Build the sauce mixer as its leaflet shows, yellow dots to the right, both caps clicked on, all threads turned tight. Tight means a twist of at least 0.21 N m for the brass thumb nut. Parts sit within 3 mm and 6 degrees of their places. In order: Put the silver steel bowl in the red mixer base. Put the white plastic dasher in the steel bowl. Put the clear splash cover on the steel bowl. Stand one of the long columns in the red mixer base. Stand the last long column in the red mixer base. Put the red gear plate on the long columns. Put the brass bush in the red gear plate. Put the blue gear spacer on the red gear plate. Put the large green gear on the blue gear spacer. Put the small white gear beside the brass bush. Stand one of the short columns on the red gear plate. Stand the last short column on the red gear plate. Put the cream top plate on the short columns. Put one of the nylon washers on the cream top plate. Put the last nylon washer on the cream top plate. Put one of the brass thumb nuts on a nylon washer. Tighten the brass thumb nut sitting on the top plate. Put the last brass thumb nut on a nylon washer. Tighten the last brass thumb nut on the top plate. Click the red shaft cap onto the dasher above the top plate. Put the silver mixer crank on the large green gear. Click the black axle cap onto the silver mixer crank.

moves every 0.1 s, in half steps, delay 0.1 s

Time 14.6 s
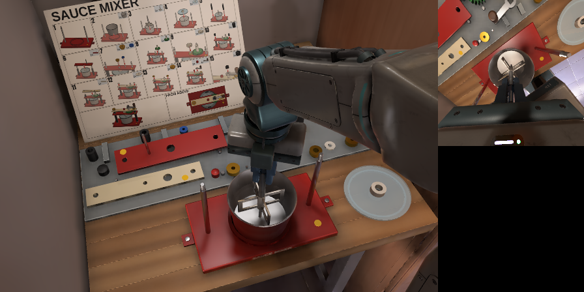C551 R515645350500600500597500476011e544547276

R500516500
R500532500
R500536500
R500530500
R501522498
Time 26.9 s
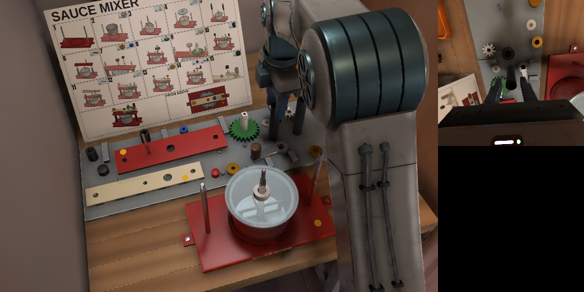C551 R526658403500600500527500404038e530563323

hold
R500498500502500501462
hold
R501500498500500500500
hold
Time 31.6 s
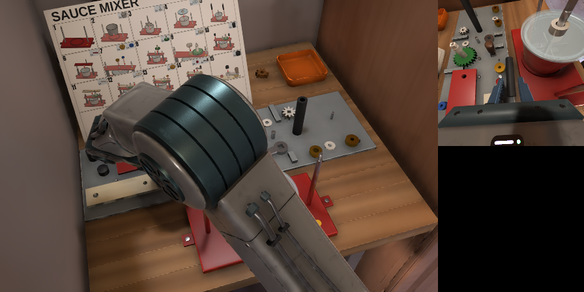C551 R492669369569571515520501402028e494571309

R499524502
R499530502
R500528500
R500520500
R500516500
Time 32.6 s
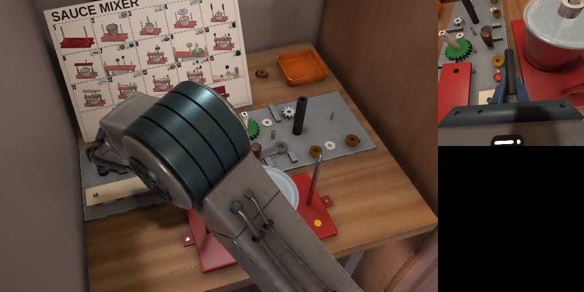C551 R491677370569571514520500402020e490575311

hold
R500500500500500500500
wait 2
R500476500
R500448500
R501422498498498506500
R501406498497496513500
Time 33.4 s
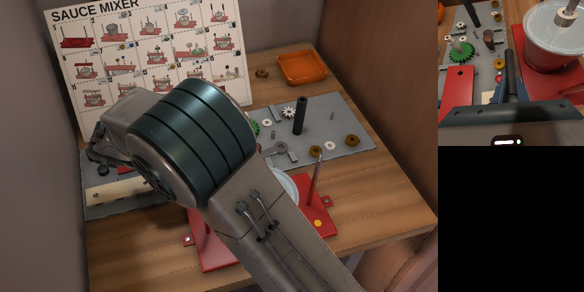C551 R491670370569571514520500402020e495570308

R506400500496492520500
R511400499494488526500
R518402497491488532500
R527404496489488535500
R539410494486486538500
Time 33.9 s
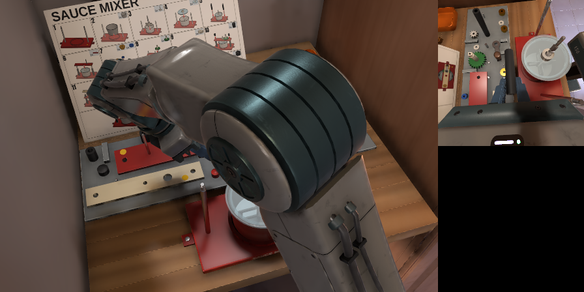C551 R494643369548586515529500404020e518554297

R547418491485484540500
R557424488483484538500
R566432488482482540500
R575442485479482543500
R581450482476482543500
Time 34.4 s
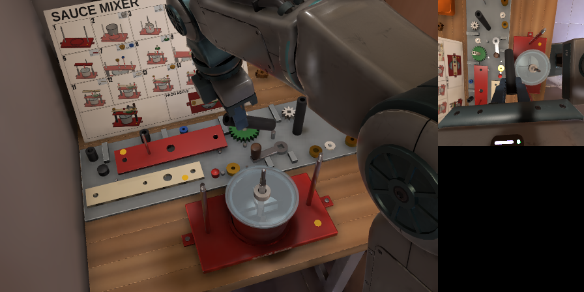C551 R509623366511599505544500410020e540548283

R585462480471480543500
R585470480470478545500
R582480481468478547500
R575488480467478545500
R560498482464478543500
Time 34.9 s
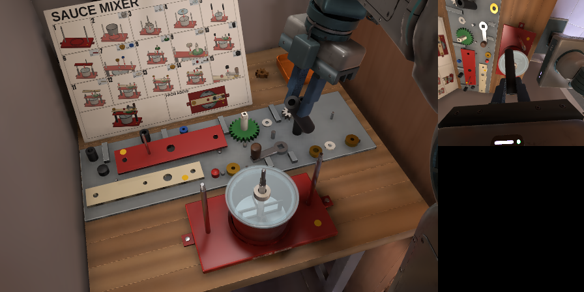C551 R531614360470593478560501420019e543548288

R544502485462480539500
R525504490468482531500
R511504493478488523500
R502502494488494511500
hold
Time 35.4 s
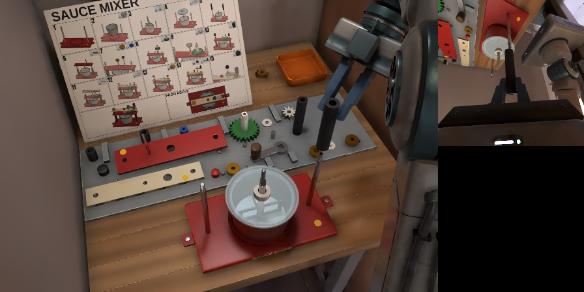C551 R540614357451571450571501430019e542553305

hold
hold
R500516500
R501530498
R503532500
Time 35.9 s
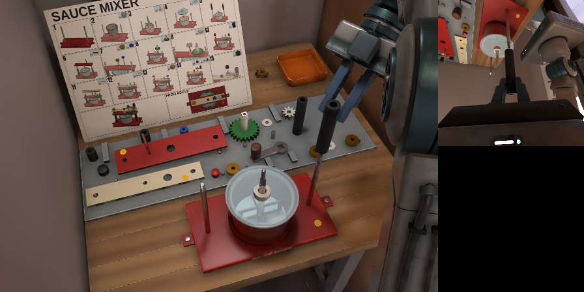C551 R539616356451571449572500430019e542553305

R502530501
R500532500
R500540500
R500560500
R500578500
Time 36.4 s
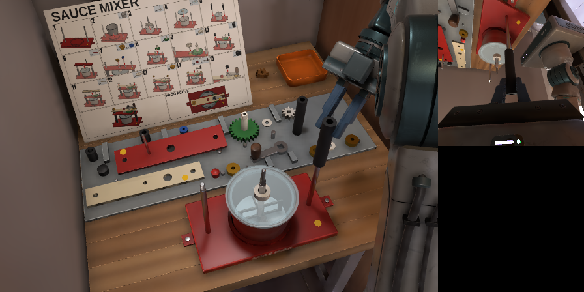C551 R540626357451571449572500430019e542555309

R500588500
R500592500
R500590500
R500582500
R502560501
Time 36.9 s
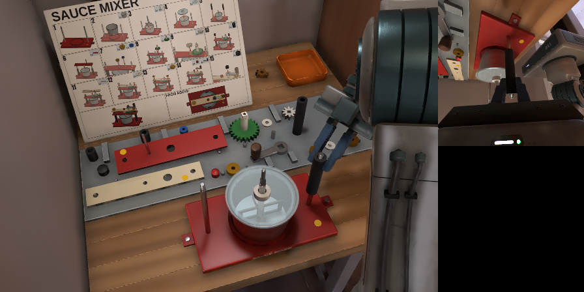C551 R540648357451571449572500430019e540559318

R502536501
R500522500
R498516499
R500510500
hold
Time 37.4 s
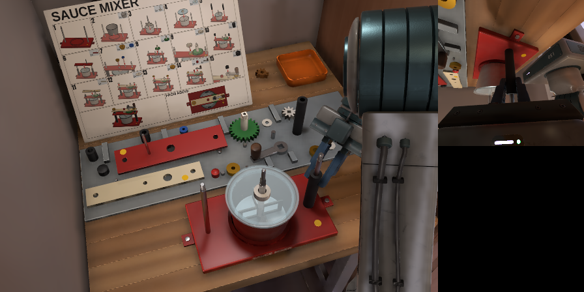C551 R540658357451571449572500430020e540562324

hold
R500500500500500500500
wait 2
R500500500
R500500500500500500510
hold
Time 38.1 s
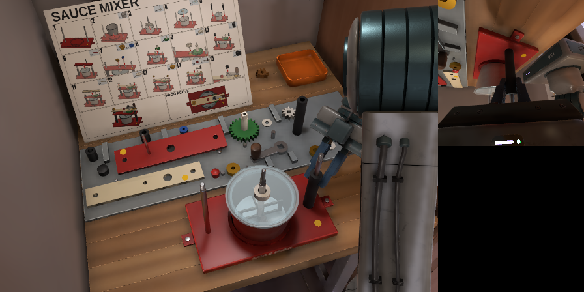C551 R540658357450570449572500430024e540563324

hold
hold
R500476500
R500450500500498497500
R500422497
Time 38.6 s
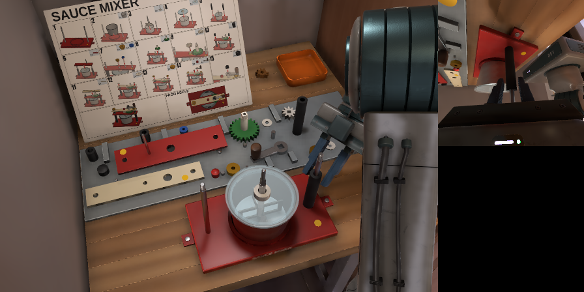C551 R540653357451571449572499431029e540561321

R500406500501502498500
R502408507507508495500
R500424521513512488500
R497454556519520477500
R496482591526528470506
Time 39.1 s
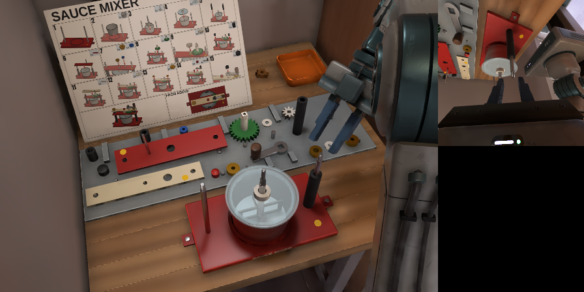C551 R540633362455580461565499424029e541554308

R498502611526528467500
R498510614522526468500
R498520614520526470500
R499530612520526467500
R500544605518526463500
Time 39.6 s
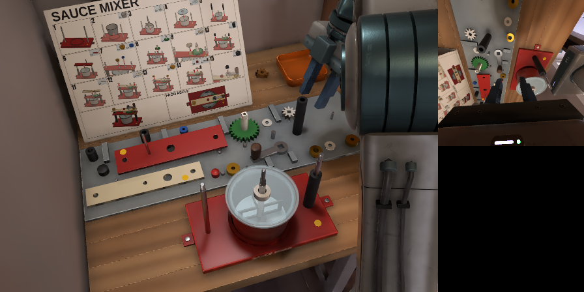C551 R540636392476596487544499410035e535559317

R502556593518526463500
R505558562514522468500
R505548531511518475500
R504528511507510485500
R502512504
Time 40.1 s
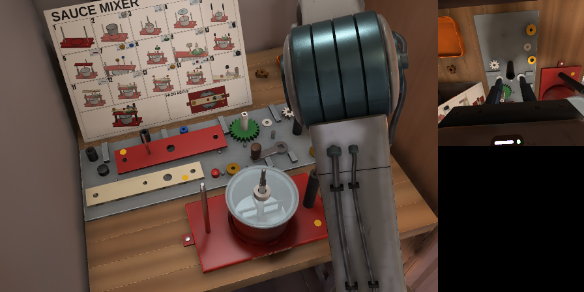C551 R540648407500600500527500404035e526565324

hold
hold
R498526499
R500550497
R500552500
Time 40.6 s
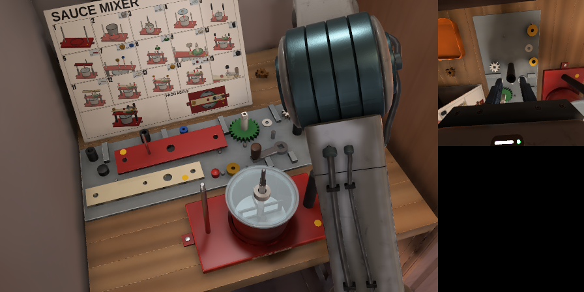C551 R541654407500600500527500404035e525566325

R502536501
R500516500
hold
hold
R500500500500502500464
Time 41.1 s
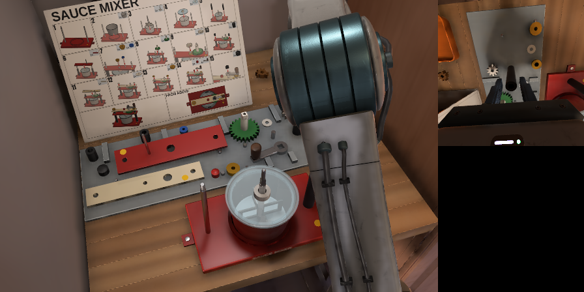C551 R541658407500600500527500404035e524567326

hold
hold
hold
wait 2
R501476498
R500450497
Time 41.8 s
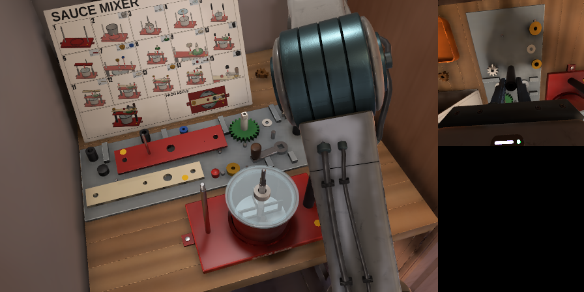C551 R541657407500600500526500404021e525566326

R492428488
R481420476
R464426456
R449440436
R442450427
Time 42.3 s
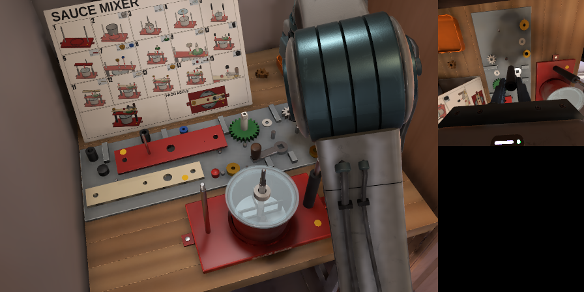C551 R533638398500600501526501404021e526558312

R441454424
R441458424
R441460424
R440460425
R439460424
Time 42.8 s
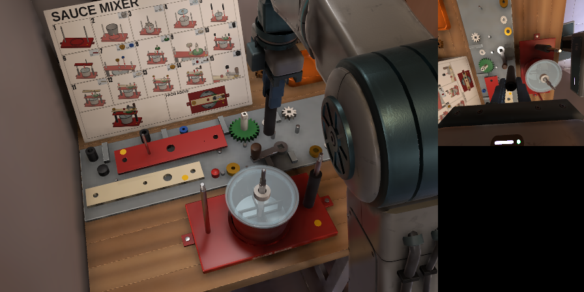C551 R517626377500600501526501404021e532550292

R440462423
R440464423
R440464423
R437466423
R440468423
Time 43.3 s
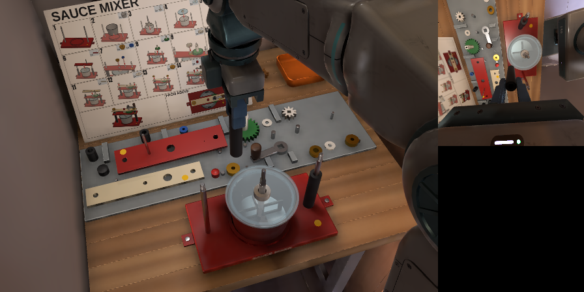C551 R500617356500600500526500404021e541547279

R442472427
R453482441
R467492459
R484496479
hold
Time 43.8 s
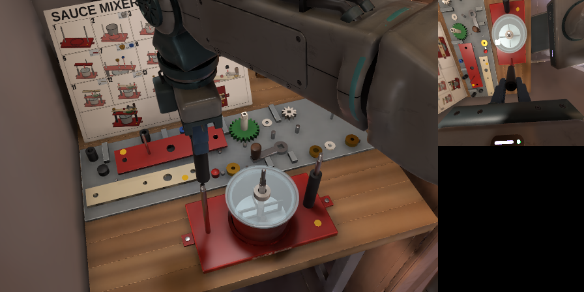C551 R489612343500600500526500404021e545547275

hold
hold
hold
R500514500
R499528502
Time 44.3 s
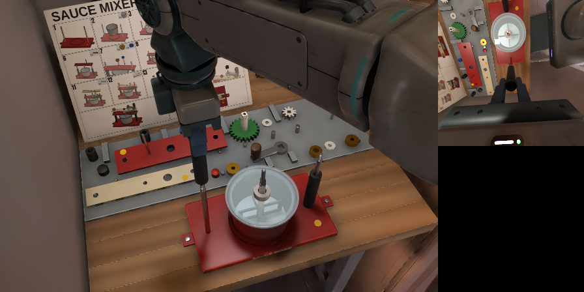C551 R489613343500600500526500404021e545547275

R500534500
R500532500
R500532500
R500538500
R500558500
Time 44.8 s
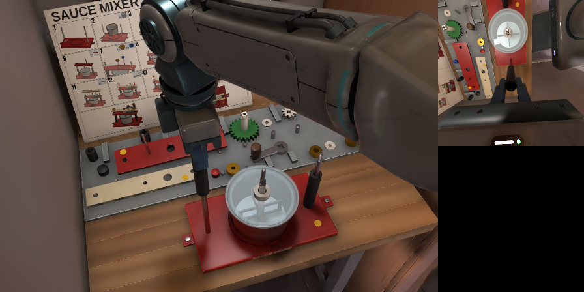C551 R489623343500600500526500404021e544547276

R500578500
R500588500
R500590500
R500588500
R500582500
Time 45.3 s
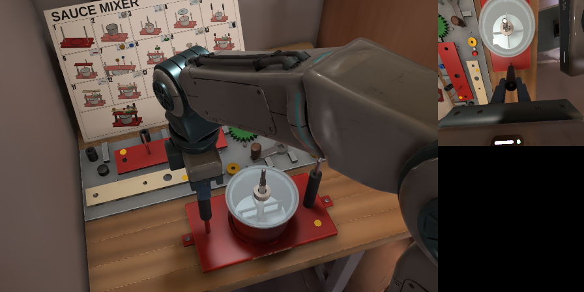C551 R489646343500600500526500404021e537548281

R500560500
R500536500
R500520500
R500516500
R500510500
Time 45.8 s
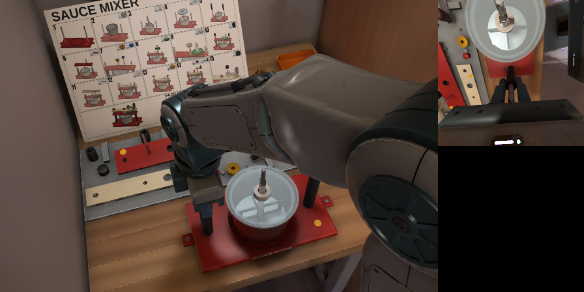C551 R489657343500600500526500404021e532549284

hold
hold
R500500500
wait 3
R500500500500500500510
R500500500500500500509
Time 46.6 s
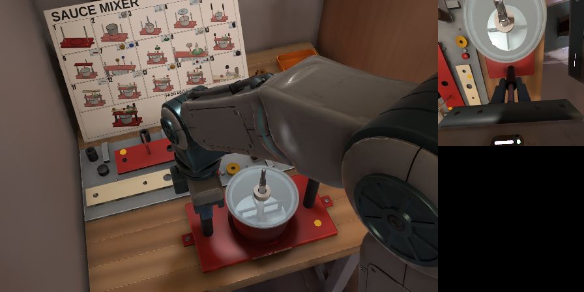C551 R489657343500600500526500404031e532549284

hold
hold
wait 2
R500476500
R502448501
R503420500
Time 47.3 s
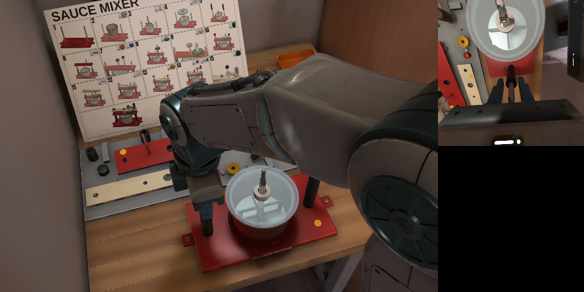C551 R489652343500600500526500404030e535548282

R499404502
R492406519501498498500
R483424538503500500537
R471472565504500501500
R466520584507500501500
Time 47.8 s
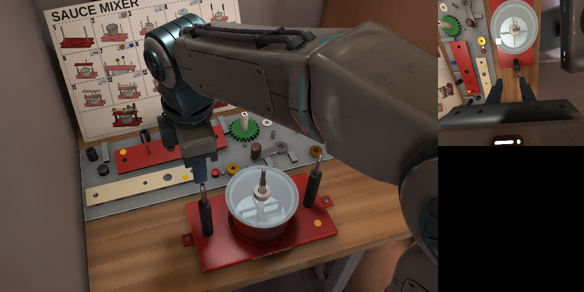C551 R486632351499600503527503404065e536548281

R463552589507500501500
R464562585507500501500
R465568581507500501500
R467572579507500501500
R468574575509500502500
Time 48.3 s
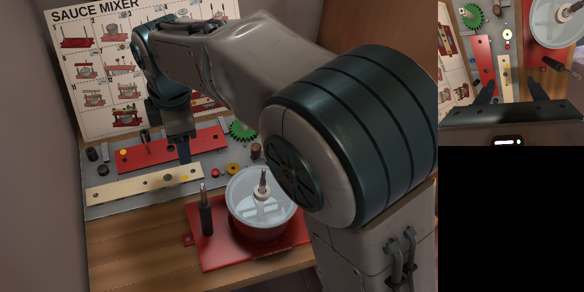C551 R477648373499600508527508404067e517555298

R471576575509500502500
R470578572507500501500
R471578568507500501500
R478564550
R488548532504500501500
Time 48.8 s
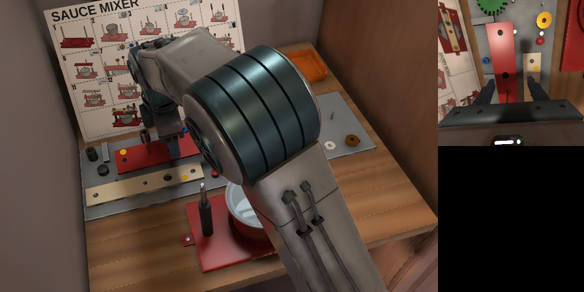C551 R469667391499599514526514405067e503567313

R493526515
hold
R500500500
hold
R500504500
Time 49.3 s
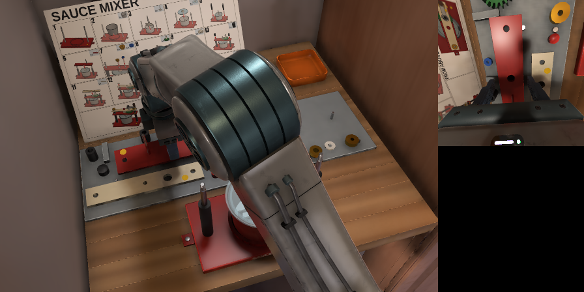C551 R469670393499599515527515405067e502569315

R500520503
R500536506502500501500
R499536507
R499526504
hold
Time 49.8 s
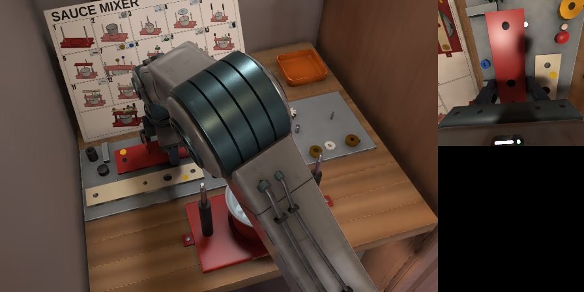C551 R468677394498599516527516405067e500572318

R502504501
hold
R501500498500500500460
R500500500500500500460
R500500500500500500460
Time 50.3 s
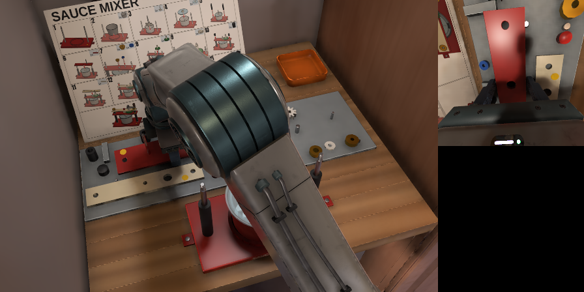C551 R469678394498599516526516405059e500572318

R500500500500500500490
R500500500500500500490
R500500500500500500490
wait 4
R502474501
R506446500500492497500
R524422494500470494500
R544414488499446492500
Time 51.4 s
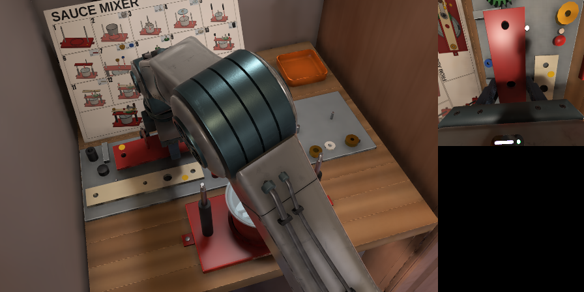C551 R470668394499599515536515408060e504568315

R554416486498436490500
R552424482496432489500
R548430481496432489500
R548434481497432492500
R548438478497430492500
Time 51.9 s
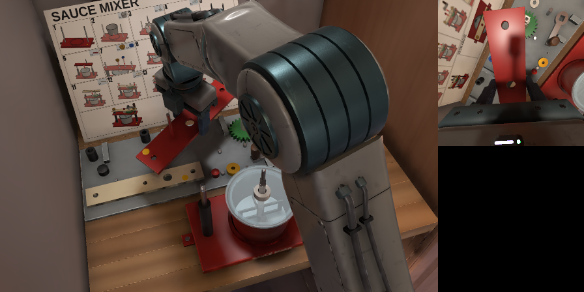C551 R484648389499599512585507448060e519558308

R545442475497430492500
R542444473497430492500
R540446471497432492500
R540450468497432492500
R539452467498430493500
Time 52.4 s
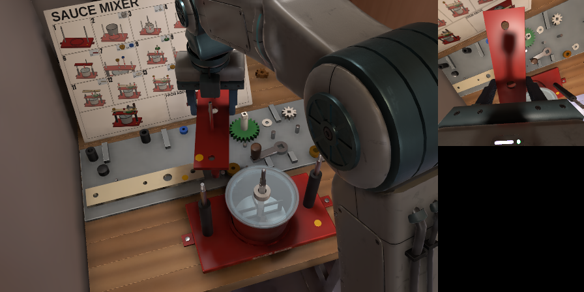C551 R496634381500600509599499511060e530552299

R536454467497430495500
R534456463497430495500
R532460462497430495500
R531462461497432495500
R528468458497432495500
